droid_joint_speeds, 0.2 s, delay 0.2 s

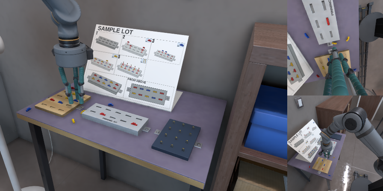R joints -10 23 49 93 -11 43 35, 616 -70 53, 1 -1 -100, -86 -51 0, 26. Torso joints 773. Base. Camera 88 -580 441, 81 37 -46, 43 -90 4

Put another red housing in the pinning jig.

[-0.30, -0.10, -0.01, 0.02, 0.00, -0.01, 0.40, 0.79, 0.000, 0.000, 0.000, 0.00]
